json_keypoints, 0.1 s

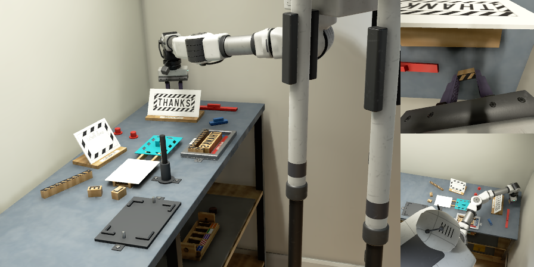R 906 95 39, 0 0 -100, 56 83 0, 35. Base. Camera -885 1020 681, 81 -46 -37, -52 -85 -6
{"arm": {"points": [906.4, 95.0, 158.8, 890.9, 72.7, 38.8, 921.7, 118.0, 38.9]}, "base": [0.0, 0.0, 0.000]}

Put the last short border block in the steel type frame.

{"arm": {"points": [895.2, 94.0, 203.1, 883.0, 76.6, 83.0, 907.2, 111.9, 83.1]}, "base": [-0.2, 0.0, 0.000]}
